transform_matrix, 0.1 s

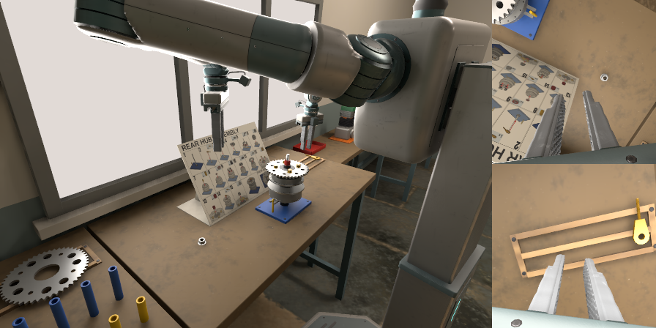R 582 -294 117, 5 0 -100, -19 -98 -1, 28. L 439 315 297, 0 0 -100, -70 72 0, 27. Base. Camera -228 752 579, 71 -58 -40, -63 -78 1
right matrix: 0.980 -0.190 0.052 0.582 -0.190 -0.982 -0.004 -0.294 0.051 -0.006 -0.999 0.117; gripper: 0.028
left matrix: -0.716 -0.699 0.003 0.439 -0.699 0.716 -0.003 0.315 0.000 -0.004 -1.000 0.297; gripper: 0.027
base: 0.000 0.000 0.000

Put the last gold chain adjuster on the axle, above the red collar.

right matrix: 1.000 -0.017 0.026 0.622 -0.017 -1.000 0.001 -0.364 0.026 -0.001 -1.000 0.095
left matrix: -0.716 -0.699 0.002 0.439 -0.699 0.716 -0.003 0.315 0.000 -0.003 -1.000 0.297
